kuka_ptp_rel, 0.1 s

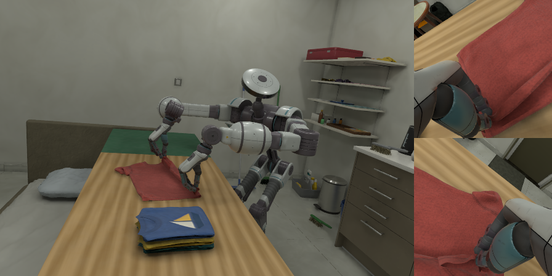R joints 126 41 -83 98 69 -96 86, 812 -159 93, -22 14 -96, 82 -51 -26, 0, tips 20 48 154, 30 62 155, 4 59 154. L joints 127 37 -90 79 85 -70 16, 893 169 49, -25 13 -96, -86 43 28, 0, tips 22 -46 154, 31 -63 155, 7 -59 154. Torso joints 277. Base. Camera 1770 971 551, -74 -64 -22, -67 74 11

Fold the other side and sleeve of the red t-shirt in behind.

R: PTP_REL {A1 -0.19, A2 -0.03, A3 -0.05, A4 -0.48, A5 -0.18, A6 0.31, A7 -0.37}
L: PTP_REL {A1 -0.08, A2 -0.43, A3 0.09, A4 -0.80, A5 0.48, A6 -0.31, A7 -0.41}
